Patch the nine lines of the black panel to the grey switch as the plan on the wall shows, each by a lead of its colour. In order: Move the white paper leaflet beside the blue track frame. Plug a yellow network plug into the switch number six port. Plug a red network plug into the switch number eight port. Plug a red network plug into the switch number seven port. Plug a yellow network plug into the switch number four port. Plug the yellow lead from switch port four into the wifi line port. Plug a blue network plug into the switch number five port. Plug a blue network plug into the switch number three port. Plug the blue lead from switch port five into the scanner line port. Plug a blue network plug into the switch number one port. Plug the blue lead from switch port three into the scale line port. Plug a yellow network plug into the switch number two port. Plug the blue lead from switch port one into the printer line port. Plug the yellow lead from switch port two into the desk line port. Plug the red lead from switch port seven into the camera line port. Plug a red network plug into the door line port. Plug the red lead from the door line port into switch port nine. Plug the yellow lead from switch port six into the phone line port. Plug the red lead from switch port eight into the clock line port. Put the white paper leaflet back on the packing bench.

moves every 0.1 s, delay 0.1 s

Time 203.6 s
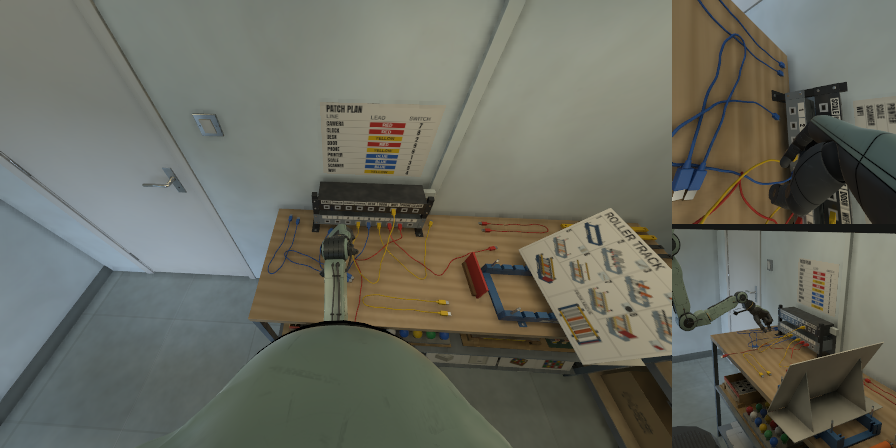C551 R512694377558579518458511590016t519531649i520581650m508553589r487548580e497666259 E502551

R486505488501518497500
R487504489501518497500
R489503490502517497500
R490503490502517498500
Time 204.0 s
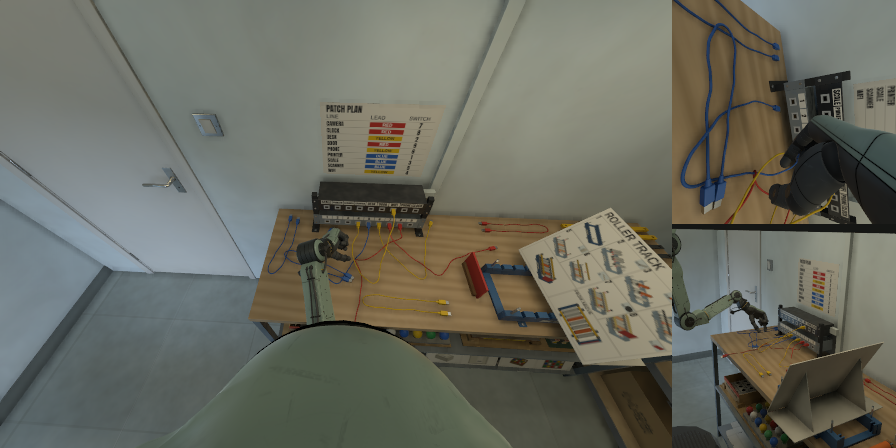C551 R506695371565576502484510598016t519531649i520581650m508553589r487548580e494666259 E502551

R490502489502518498500
R490501489502518497500
R490502489502517497500
R491503490503516497500
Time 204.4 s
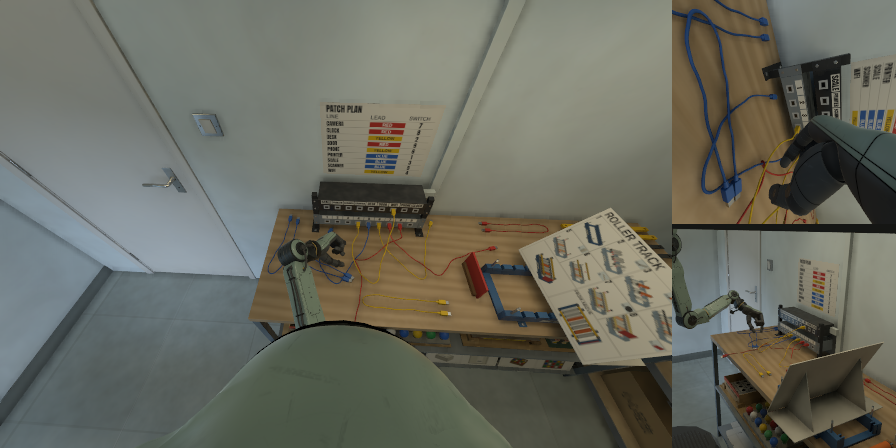C551 R502696365566574487511507599016t519531649i520581650m508553589r487548580e491666262 E502551

R492506491503514497500
R493511492503512498500
R496515495502508499500
R498517497501504499500
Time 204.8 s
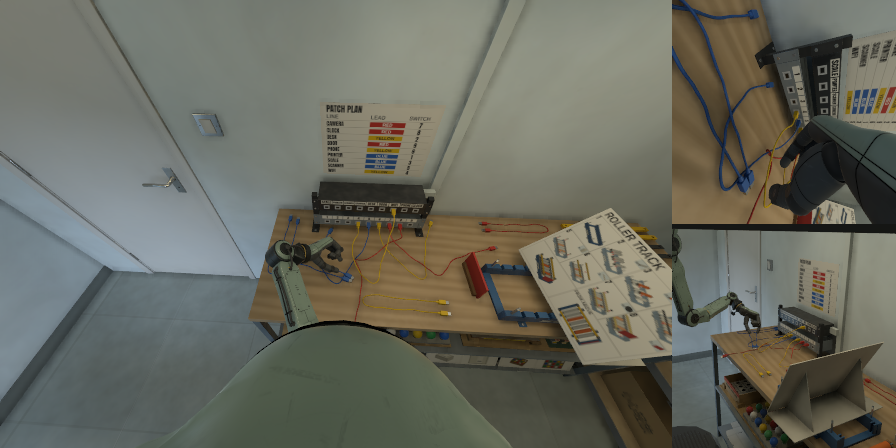C551 R498699360565572477533501594016t519531649i520581650m508553589r487548580e488665266 E502551

R499512498
hold
hold
hold
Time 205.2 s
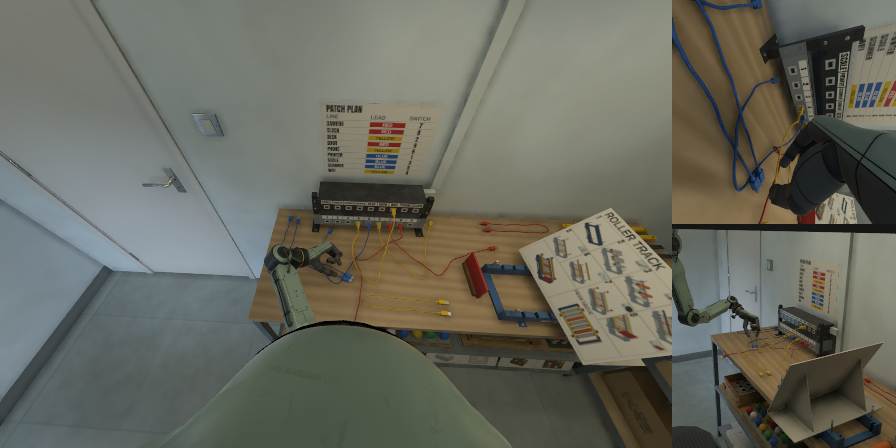C551 R498704359565572475536499593016t519531649i520581650m508553589r487548580e487665266 E502551

R504506508500501500500t500497500i499503500
R508512516500502500500t500495500i499505500
R509518520500503500500t500495500
R509522520500504500500
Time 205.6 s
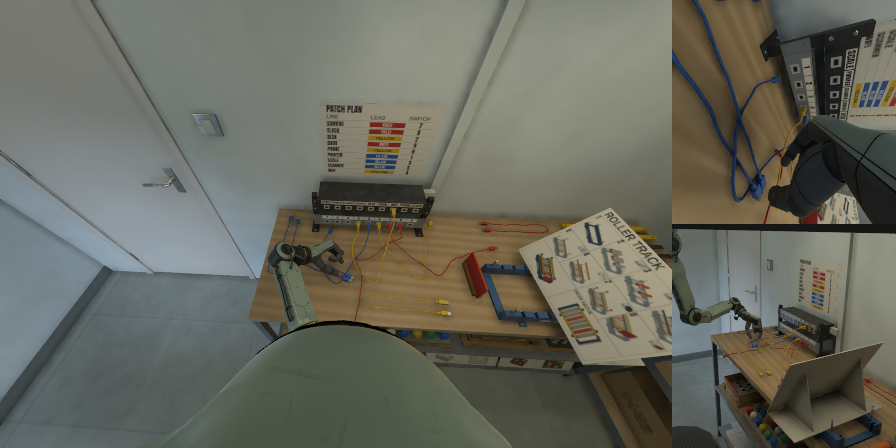C551 R500707364565572473538500592022t519528649i520585650m508553589r487548580e487664269 E502551

R506521514500504500500
R503517507
R501514502
R500511500501500501500
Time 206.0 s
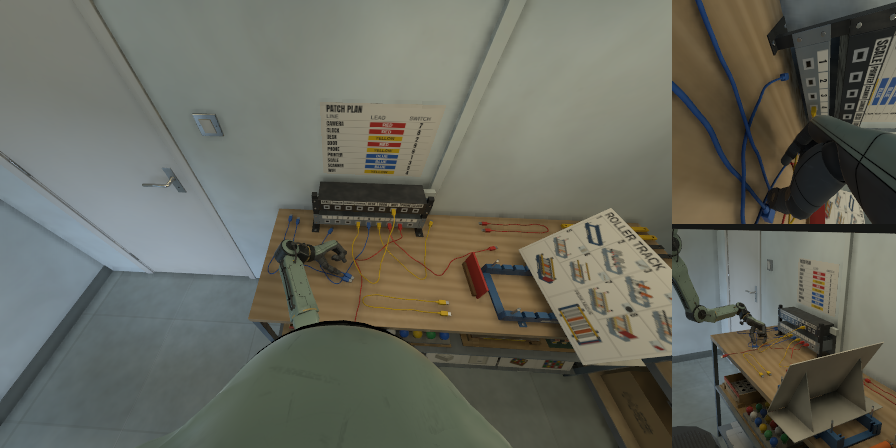C551 R502716369563571470543500590024t519526649i519586650m508553589r487548580e485661277 E502551

R498506495
R496502490
R494500488
R494500487
